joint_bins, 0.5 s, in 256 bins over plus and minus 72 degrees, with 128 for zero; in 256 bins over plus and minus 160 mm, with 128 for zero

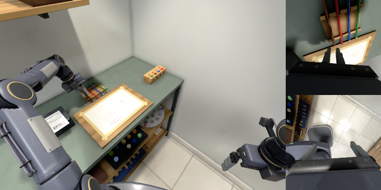R joints -16 -21 -8 126 -23 80 13, 241 -270 165, 0 0 -100, 0 -100 0, 110. L joints 42 40 21 58 -10 79 16, 530 460 76, 11 -34 -93, 65 -69 33, 16. Torso joints 451. Base. Camera 51 17 627, 69 14 -71, 20 -98 0

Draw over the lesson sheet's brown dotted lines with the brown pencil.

128 128 128 128 128 128 128 255 132 119 125 146 138 106 149 37 128 128 128 128
